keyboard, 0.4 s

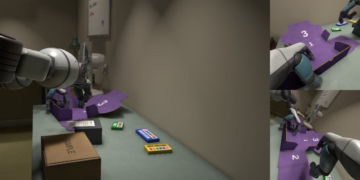R -239 300 1225, 9 95 30, 10 -30 95, 36, tips 23 19 140, 23 96 142, 8 55 93. L -438 389 1428, 3 91 -40, -96 -9 -28, 52, tips 22 -8 153, 22 -106 154, 8 -54 91. Base. Camera 416, 1 18 98, 100 -4 0

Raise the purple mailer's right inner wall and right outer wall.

R> d17 f55 s32 i2 q6 l3 L> x2
